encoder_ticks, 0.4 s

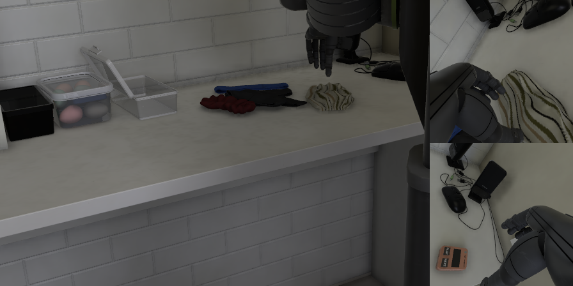R joints 126 6 -113 82 -88 67 -104, 570 51 250, 0 0 -100, 100 0 0, 81, tips 13 -10 103, 18 89 104, 3 90 105, -11 90 102, -24 88 86. L joints -55 128 34 104 63 -43 77, 569 317 72, 0 0 -100, -98 -21 0, 52, tips 13 -8 105, 18 -72 106, 3 -72 105, -10 -71 102, -23 -72 92. Torso joints 581. Camera -746 91 374, 88 34 -33, 33 -94 -6
3480,2116,761,2981,1048,2808,862,81,13,-10,103,18,89,104,3,90,105,-11,90,102,-24,88,86,1423,3504,2439,3235,2769,1557,2930,52,13,-8,105,18,-72,106,3,-72,105,-10,-71,102,-23,-72,92,581

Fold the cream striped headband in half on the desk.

3481,2117,761,2981,1049,2809,862,81,13,-10,103,18,89,104,3,90,105,-11,90,102,-24,88,86,1332,3556,2417,3193,2666,1618,3053,49,13,-8,105,18,-70,106,3,-70,105,-10,-71,102,-23,-72,92,581
